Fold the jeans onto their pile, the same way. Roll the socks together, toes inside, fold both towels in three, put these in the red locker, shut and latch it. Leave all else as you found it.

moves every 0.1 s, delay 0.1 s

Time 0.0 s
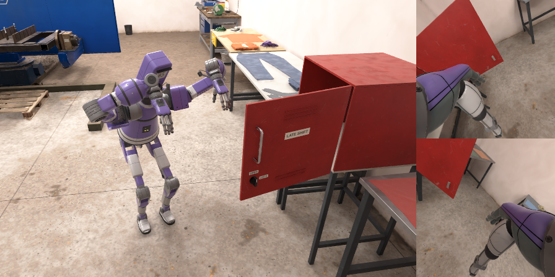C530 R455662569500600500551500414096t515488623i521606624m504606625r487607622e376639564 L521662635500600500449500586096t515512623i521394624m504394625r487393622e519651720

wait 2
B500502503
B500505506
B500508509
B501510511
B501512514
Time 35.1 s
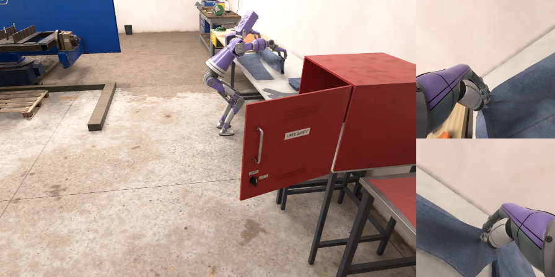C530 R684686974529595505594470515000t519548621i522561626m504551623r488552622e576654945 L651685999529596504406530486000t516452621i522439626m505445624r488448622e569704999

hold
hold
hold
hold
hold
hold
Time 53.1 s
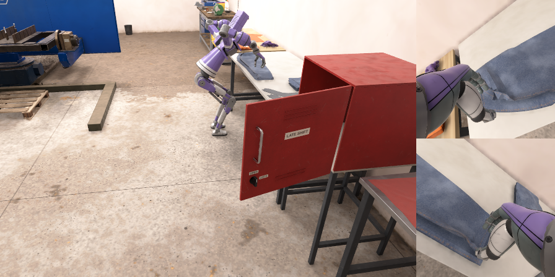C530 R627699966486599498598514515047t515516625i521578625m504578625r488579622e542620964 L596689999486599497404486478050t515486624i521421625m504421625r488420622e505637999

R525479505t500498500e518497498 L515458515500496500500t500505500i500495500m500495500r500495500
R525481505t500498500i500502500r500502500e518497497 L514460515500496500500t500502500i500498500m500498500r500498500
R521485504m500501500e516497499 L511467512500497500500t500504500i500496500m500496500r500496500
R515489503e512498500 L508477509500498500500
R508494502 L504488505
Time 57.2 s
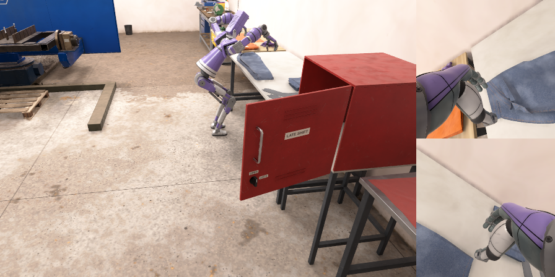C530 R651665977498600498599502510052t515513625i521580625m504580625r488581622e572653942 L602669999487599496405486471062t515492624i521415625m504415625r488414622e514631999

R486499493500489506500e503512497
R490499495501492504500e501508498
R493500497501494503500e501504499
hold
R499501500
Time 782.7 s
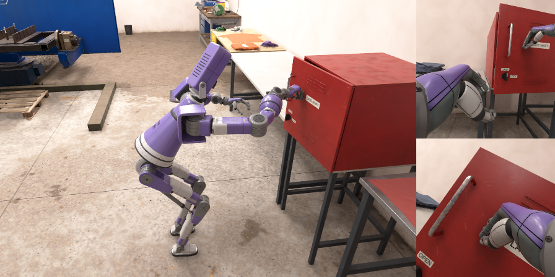C530 R642667676559572538562430536000t515541624i521551626m504549625r488551622e569667582 L568712725559563449419547464047t515484624i521422625m504422625r488422622e447694750

R504500503500504497500
R504500504500504497500
R504500502500502498500
R505499501t501503499
R506500500
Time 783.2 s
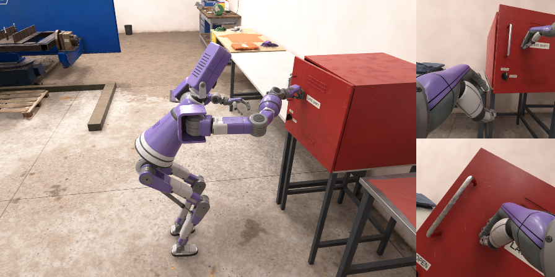C530 R645667677563570535561428534000t515541624i521551626m504549625r488551622e569668585 L568712725559563449419547464047t515484624i521422625m504422625r488422622e447694750

R505500501
R505500501
R505500501
R505500501
R505500501
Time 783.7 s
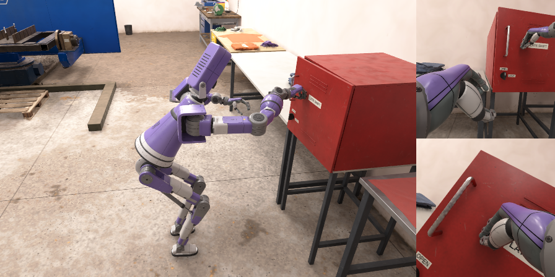C530 R647667678563570535561428534000t515541624i521551626m504549625r488551622e569668587 L568712725559563449419547464047t515484624i521422625m504422625r488422622e447694750

R505500501
R505500501
R505500501
R505500501
R505500500
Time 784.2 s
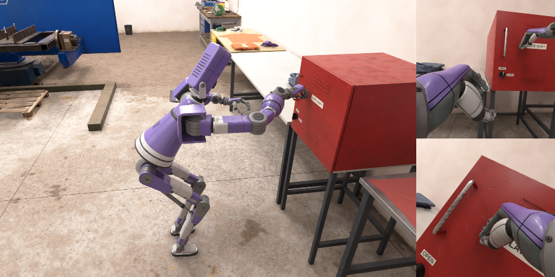C530 R650667678563570535561428534000t515541624i521551626m504549625r488551622e569667589 L568712725559563449419547464047t515484624i521422625m504422625r488422622e447694750

R505500501
R506500501
R505500501t501504499
R505500500
R505500501
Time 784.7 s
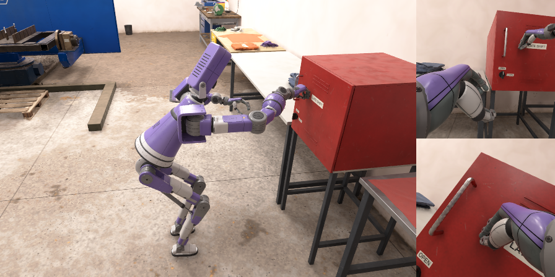C530 R653667679563570535561428534000t515541624i521551626m504549625r488549621e568667591 L568712725559563449419547464047t515484624i521422625m504422625r488422622e447694750

R506500501t501503499
R500501500
hold
hold
hold
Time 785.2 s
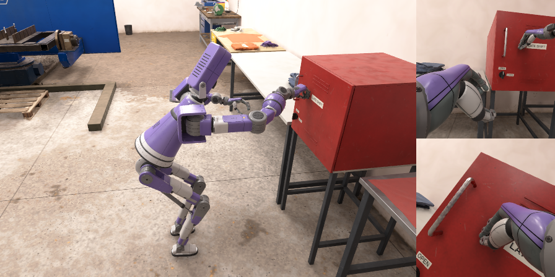C530 R653667679563569535561428534000t515541624i521551626m504549625r488548621e569667591 L568712725559563449419547464047t515484624i521422625m504422625r488422622e447694750

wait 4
L502500499498500499500
L503499499495499498500
L505499498492499496500e503510497
R501501500 L507499497490499495500
L510498496488498494500
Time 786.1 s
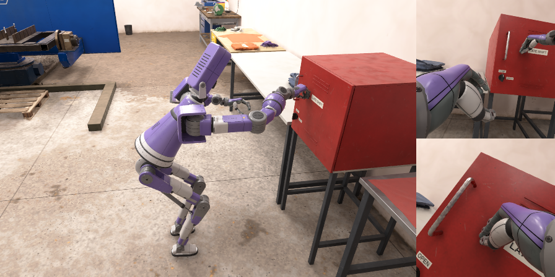C530 R653667679563569535561428534000t515541624i521551626m504549625r488549621e568667591 L571711724563554444422547458047t515484624i521422625m504422625r488422622e448697749

L512497495485498493500
L514496494482498492500
L516496494480498491500
L519496492479497491500e518526491
L521497490478497491500e521529489
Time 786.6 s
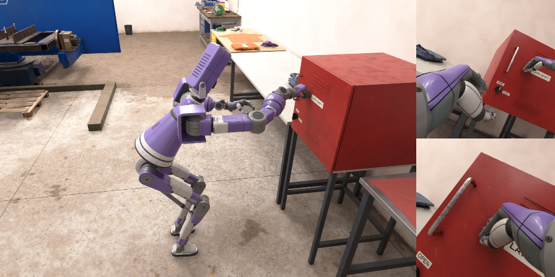C530 R653667679563569535561428534000t515541624i521551626m504549625r488548621e568667591 L579708720571523434431541440047t515484624i521422625m504422625r488422622e455707746

L524497488477498491500e526527489
L526497485476498491500e531522491
L528497483477498492500e534520491
L529499480478498494500e537517490
L531499477479498495500e540513491
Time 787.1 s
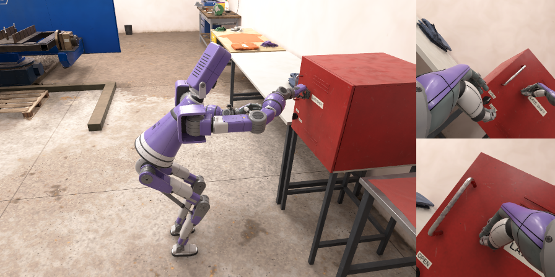C530 R653667679563569535561428534000t515541624i521551626m504549625r488549621e568667591 L593704711574483435438521424047t515484624i521422625m504422625r488422622e472719741

L532499474480499496500e543509491
L532499475483497497500e544506490
L536498484486491498500e547504486
L541500499490481499500e550504480
L541504511494473503500e549504474
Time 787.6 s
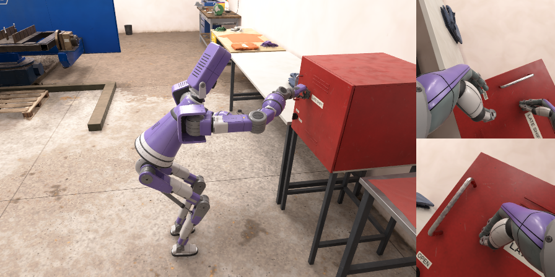C530 R653667679563569535561428534000t515541624i521551626m504549625r488549621e568667591 L612703704580461455451502413047t515484624i521422625m504422625r488422622e497723733

L537509513497470508500e546503471
L531513507499472512500e542500471
L525516498500476514500e538498471
L520516491500480516500e535495472
L514514488501483516500e530493475
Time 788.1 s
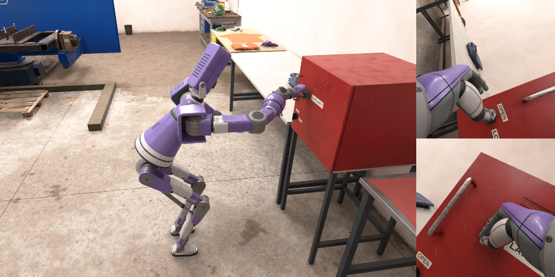C530 R653667679563569535561428534000t515541624i521551626m504549625r488549621e568667591 L628710707598479498497495400047t515484624i521422625m504422625r488422622e518722718

L510510487502487515500e525492478
L507508487502490513500e520493482
L505506489502493510500e515494486
L503504493501495506500e510496490
L502502497500497503500
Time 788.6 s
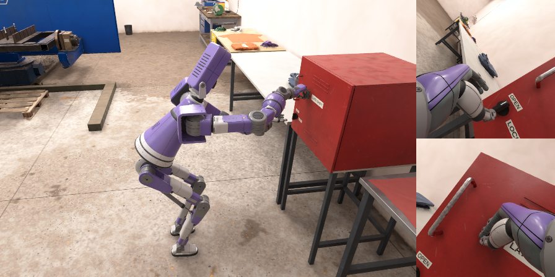C530 R653667679563569535561428534000t515541624i521551626m504549625r488548621e568667591 L632715702599499515515500401047t515484624i521422625m504422625r488422622e528719710

L501501499500499502500
L500500500
hold
hold
L504500501t500499500i500501500m500501500r500501500
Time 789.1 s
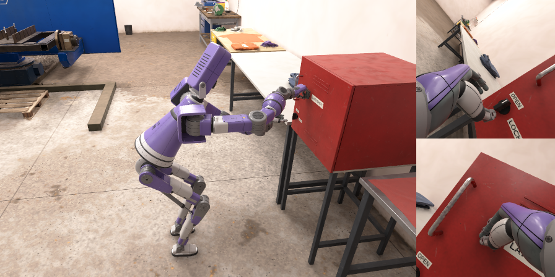C530 R653667679563569535561428534000t515541624i521551626m504549625r488548621e568667591 L632715701599500516516500401047t515484624i521422625m504422625r488422622e528719709

L508500501t500498500i500502500m500502500r500502500
L511500502t500493499i500504499
L513500502t500498500i500502500m500502500r500503500
L514500503t500494500i500503500m500502500
L515500502t501487498i500507499m500505499r500503500
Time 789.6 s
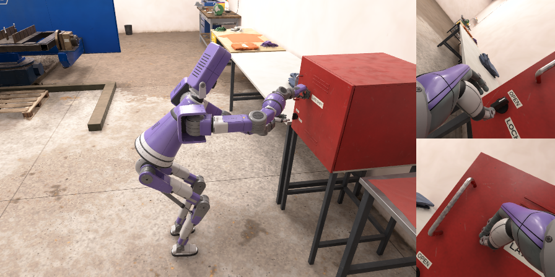C530 R653667679563569535561428534000t515541624i521551626m504549625r488549621e568667591 L637715702599500516516500401039t515479624i521426625m504425625r488425622e532717706

L515500502t500499500i500501500m500501500
L514500503t500494499i500504500m500504500r500502500
L514500503t499506501i500499501m500501500
L513500503t499504501r500502500
Ri500498499 L511500502
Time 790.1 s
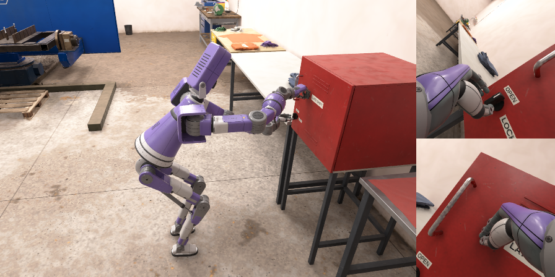C530 R653667679563569535561428534000t515541624i521551626m504549625r488548621e568667591 L645715704599500516516500401032t515476624i521429625m504429625r488428622e536714701

L509500501
Le504495499
hold
L500500501
Lt500496500i500503500m500502501r500504500
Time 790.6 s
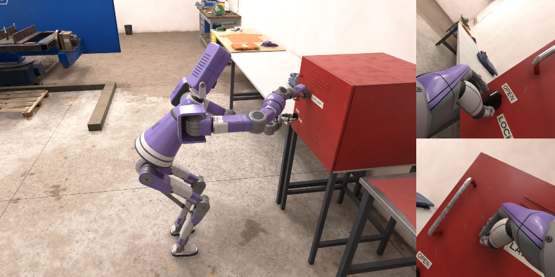C530 R653667679563569535561428534000t515541624i521551626m504549625r488549621e568667591 L647715704599500516516500401034t515477625i521429625m504429625r488429622e538712700

Lt500494500i500505500m500508501r500506500
L500500500500500499500t500494500i500505500m500505500r500506500
Lt500498500i500501500m500506500r500505500
Lt501492498i500505499m500501499r500504500
hold
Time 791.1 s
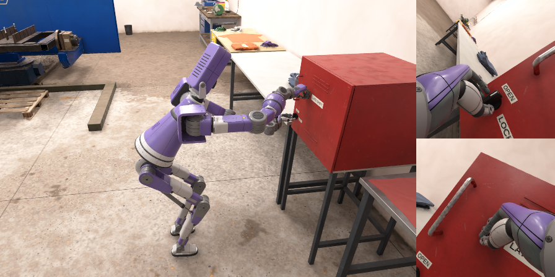C530 R653667679563569535561428534000t515541624i521551626m504549625r488548621e568667591 L647714704599499516516500401024t514473625i521432626m504436625r488437622e538712700

Rt501504499i499497499 Lt501491498i500507498m500501499r500503500
Lt501493499
hold
hold
Ri500496499
Rt500503499i500497499
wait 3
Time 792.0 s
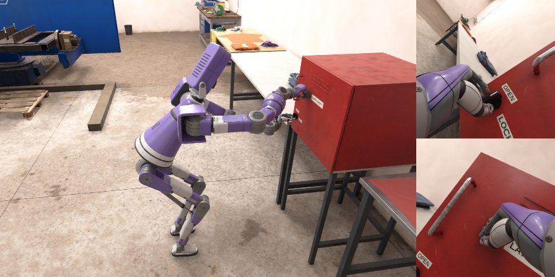C530 R653667679563569535561428534000t515541624i521551626m504549625r488549621e568667591 L647715704599500516516500401022t515472625i521433625m504437625r488440622e537712700

L501502500500500501500t501496499i500503500
L500503500t500499500i500500501
L499504500t499500500i500501500
L499505500t499500500i500501499
hold
L500501500
Rt501504499i500497499 Lt501500500i500501500m500499500r500494500
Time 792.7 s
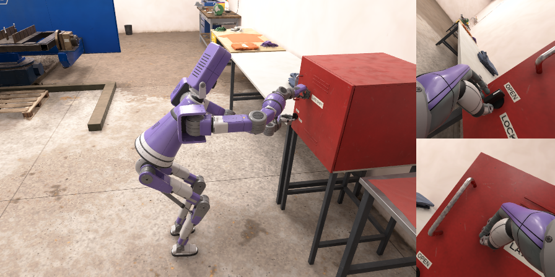C530 R653667679563569535561428534000t515541624i521551626m504549625r488548621e569667591 L646716704599500516516500401021t514471625i521434625m504437625r488440622e537713700

Lt501494500i500504501m500504501r500506500
Lm500504501r500506500
Lt500494500m500504500r500507499
Lt500499500i500500499m500506500r500506499
hold
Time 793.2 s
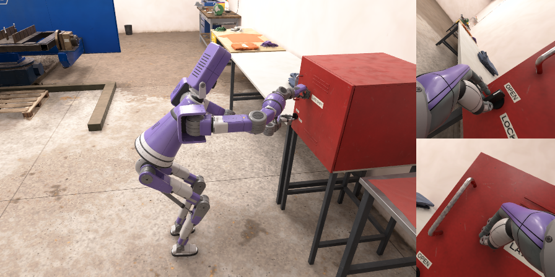C530 R653667679563569535561428534000t515541624i521551626m504549625r488549621e568667591 L646716704599500516516500401014t514467625i521436626m504442626r487446622e537713701

Lt501497499i500504499m501500500r500499500
Lt501488497i499508499m501501499
Lt501487496m500502498
Lt501490497
Lt502490497i500507498
Lt502489497
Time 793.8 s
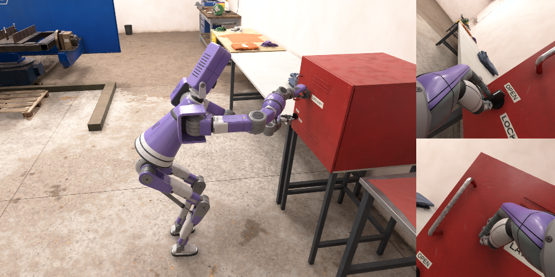C530 R653667679563569535561428534000t515541624i521551626m504549625r488548621e568667591 L646716704599500516516500401010t515465624i521437626m504442625r487445622e537713700

Lt502488496i500508497m501503498
Lt502487496i500509497
Lt502486496
Lt502485495i499511497m500504499
L501500500501501500500t502484495
Lt502483494i499512496m500505498
Lt502482494i500513496
Lt502481493
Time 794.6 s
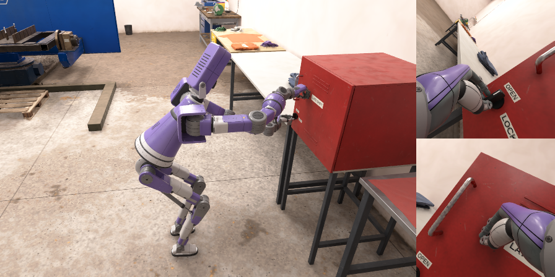C530 R653667679563569535561428534000t515541624i521551626m504549625r488549621e568667591 L646716704599500515515500401010t514465624i521437626m504442625r487445622e537713701

Lt503480492i499514495
Lt503479492m500505498
Lt503478491i499515494m500506497
hold
Lt503476490i500516494
hold
Lt503474489i499518493m501507497
hold
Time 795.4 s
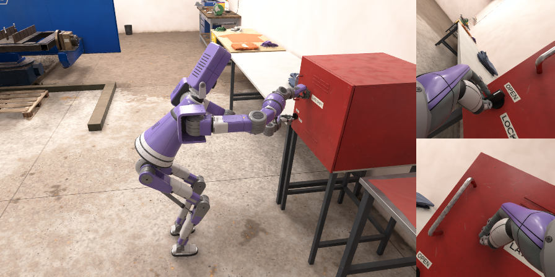C530 R653667679563569535561428534000t515541624i521551626m504549625r488548621e568667591 L646716704599500515515500401009t515464624i521437625m504443625r487445622e537713701

Lt503473488i499519493
Lt504471487i500519493m500508496
hold
Lt504470486i500520492m500509496
Lt504469485i499521492
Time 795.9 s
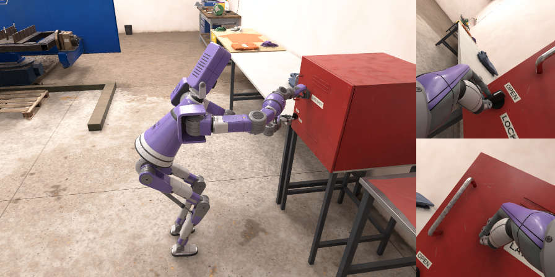C530 R653667679563569535561428534000t515541624i521551626m504549625r488548621e568667591 L646716704599500516516500401008t514463624i522438625m503443625r487445622e537713701

hold
Lt505468484i497524490r500501500
hold
hold
Lt506469484i502520492m501507497r500501500
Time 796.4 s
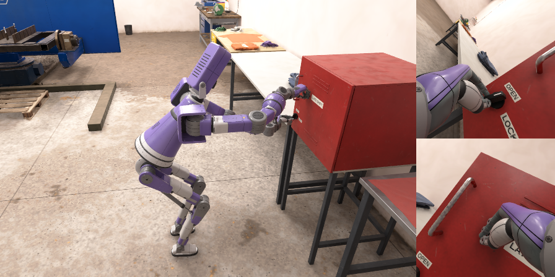C530 R653667679563569535561428534000t515541624i521551626m504549625r488548621e568667591 L646716704599500516516500401003t513460623i518439625m503446624r487446622e537713701

hold
hold
hold
Li498522491
hold
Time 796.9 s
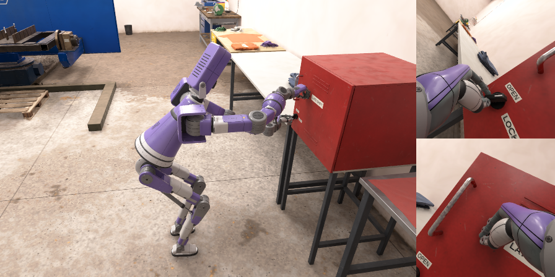C530 R653667679563569535561428534000t515541624i521551626m504549625r488548621e569667591 L646716704599500516516500401000t512458623i521439625m504447624r487447622e537713701

hold
L501499500503500501500
L500498501508500501500
L500498501511501501500
L500498502513501502500
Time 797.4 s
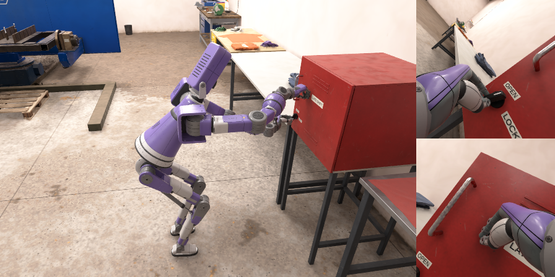C530 R653667679563569535561428534000t515541624i521551626m504549625r488548621e568667591 L646716704599500515515510402000t513459623i517438625m504448623r487447622e537713701

L500498503515500502500t506474487i503521492m501503498
L500497503516500502500t506471485i503523491m501504498
L500497502516500502500
L500498500516501502500t507470485m500506497r500501500
L501498500517501503500m500507497e501495506
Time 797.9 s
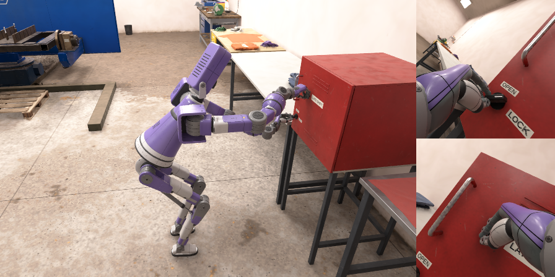C530 R653667679563569535561428534000t515541624i521551626m504549625r488548621e569667591 L646716706599500516515538409000t512458623i523440626m504447624r487447622e536713703

L501498500516501503500
L501499500516501503500t509471485i497524490m501508497r500501500
L501499500516501503500
L501499500516501503500
L501499499517500502500t509470484r500501500
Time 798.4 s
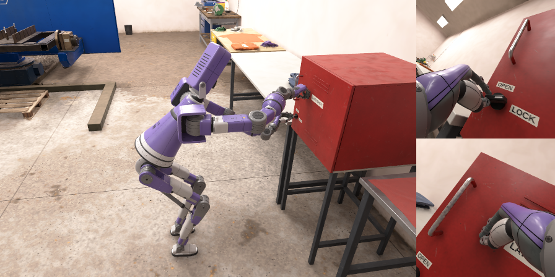C530 R653667679563569535561428534000t515541624i521551626m504549625r488548621e568667591 L646715707599500515512564424000t512458623i524440626m503449624r487448622e536711706

L501499499517500502500
L501499499516501503500t510469484i496525489r500501500
L501499499516501503500
L501499500516500503500
L501498500516500503500e501493509
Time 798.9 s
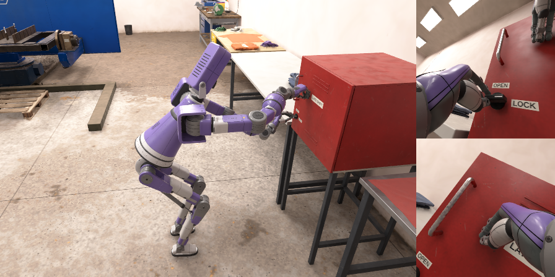C530 R653667679563569535561428534000t515541624i521551626m504549625r488548621e568667591 L645714707599500515508584447000t512458623i521440626m503449624r487449622e536710709

L501498500516500503500
L501498500516501503500
L501498500516500503500
L501497500515500502500
L501497500515500502500t510467483m501503498
